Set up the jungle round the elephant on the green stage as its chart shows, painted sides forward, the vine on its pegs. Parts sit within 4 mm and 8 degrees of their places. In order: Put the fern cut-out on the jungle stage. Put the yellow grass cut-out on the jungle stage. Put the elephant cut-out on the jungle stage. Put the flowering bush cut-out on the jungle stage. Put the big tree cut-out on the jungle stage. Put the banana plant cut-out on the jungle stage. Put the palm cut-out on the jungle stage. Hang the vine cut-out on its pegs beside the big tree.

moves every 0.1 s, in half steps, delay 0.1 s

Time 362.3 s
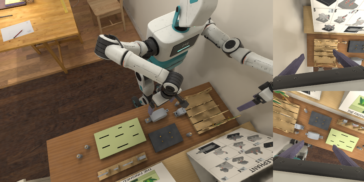C564 R538679315500600500415500447128e473609352 L660679321500600500415500447128e635640385

hold
B500500498
B500500493
B500500487
B500500480
L498500499 B500500473
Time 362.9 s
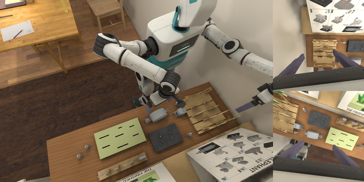C564 R534679315500600500414500450128e471609354 L657679318500600500414500449128e634640384

B500500466
R497500500 B500500460
B500500455
L498500499 B500500450
B500500444
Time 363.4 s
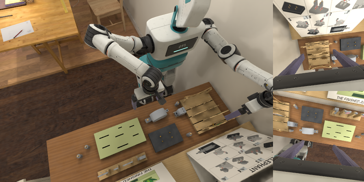C564 R516679320500600500407500463128e460609367 L638679304500600500407500463128e626640374

B500500439
B500500435
R499500502 B500500431
L498498499 B500500427
B500500424
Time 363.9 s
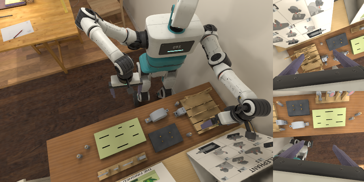C564 R489679335500600500401500487128e446609393 L603679289500600501401500487128e609639360

B500500422
L500500500 B500500420
B500500419
B500500418
B500500418
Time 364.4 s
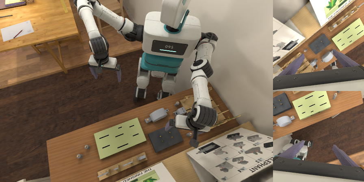C564 R458679364500600500402500521128e438609437 L550679283500600500402500521128e578639347

B500500418
L498500499 B500500418
B500500419
B500500422
B500500425
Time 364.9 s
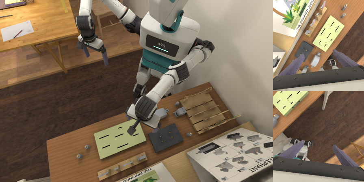C564 R441679399500600500414500550128e444609474 L503679293501600500414500550128e550639345

B500500427
B500500431
B500500435
L501500498 B500500439
B500500443
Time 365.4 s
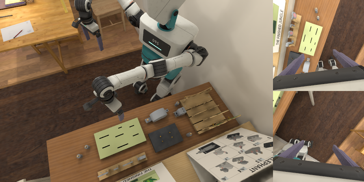C564 R435679431500600500430500571128e457609503 L468679312500600500430500571128e526639351

B500500449
B500500455
R500500497 B500500461
L501500498 B500500466
B500500472
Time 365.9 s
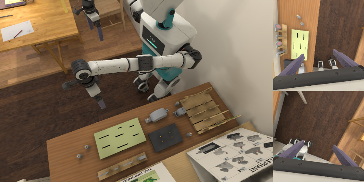C564 R435679451500600500443500582128e470609518 L448679329500600500442500582128e511640358

B500500479
B500500486
R500500497 L500500497 B500500493
B502500498
L501500498 B509500501
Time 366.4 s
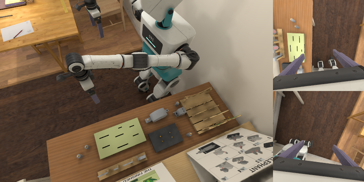C564 R436679457500600500447500585128e474609522 L443679335500600500446500584128e508640360

R500500500 B519500501
B528500501
B537500500
B545500501
B552500501
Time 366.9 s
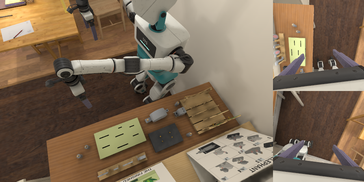C564 R424679449500600500446500584128e464609516 L432679327500600500446500584128e498640354

B558500501
B562500501
B565500502
B566500502
B566500502
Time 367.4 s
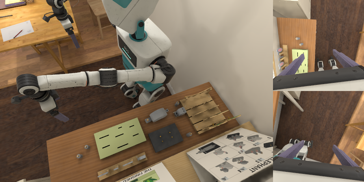C564 R396679430500600500446500584128e436609498 L404679308500600500446500584128e471640337

B565500501
B563500501
B559500501
B553500501
B547500501
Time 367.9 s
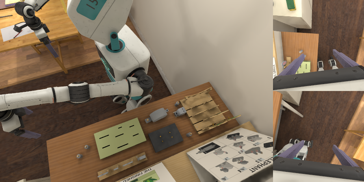C564 R366679410500600500445500584128e405609478 L375679288500600500445500584128e441640317

B539500501
B531500501
B522500501
B513500501
B504500501
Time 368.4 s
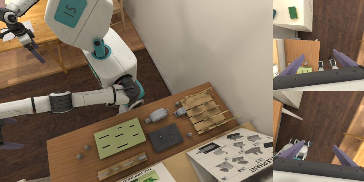C564 R351679400500600500445500584128e388609466 L360679278501600500445500584128e424640306

B499500506
B499500514
B500500524
R498500496 L498502496 B501500532
R500500497 B501500540
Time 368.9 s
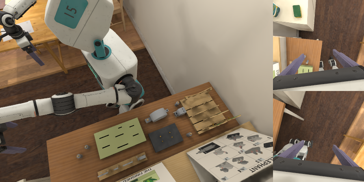C564 R350679394500600500441500580128e384609462 L366679272500600500441500580128e427640303

L501498498 B501500547
B500500554
L501500498 B500500560
R501500498 B500500566
B500500570
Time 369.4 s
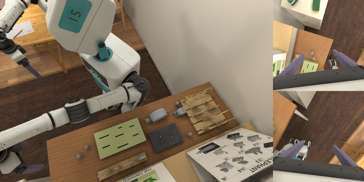C564 R350679368500600500425500567128e370608443 L391679252500600500425500567128e443640295

B500500574
R500500500 B500500577
B500500579
B500500580
L502500501 B500500580
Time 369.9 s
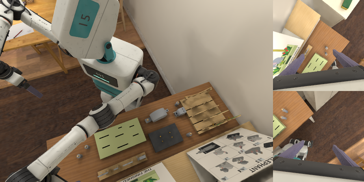C564 R360679332500600500409500542128e357608411 L432679233500600500409500542128e469640290

B500500580
B500500578
B500500575
R500500500 B500500571
B500500567
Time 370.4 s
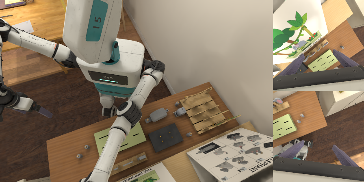C564 R380679301500600500401500513128e354608374 L478679228500600500401500513128e497640293

B500500561
B500500555
B500500549
B500500542
R499500502 L497500500 B500500534
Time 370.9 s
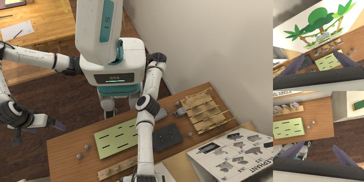C564 R400679282500600500400500491128e359608347 L512679232500600500400500491128e516640301

B500500526
B500500517
R497500500 L497500500 B500500508
hold
hold
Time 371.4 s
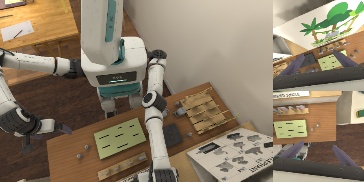C564 R407679278500600500401500484128e362609338 L522679235500600500401500484128e523640305

hold
hold
R495500509500502500500 L531482497496494486460
R486500520500506500500 L562460493493486474460
R473498540500510500500 L577444493488482470460
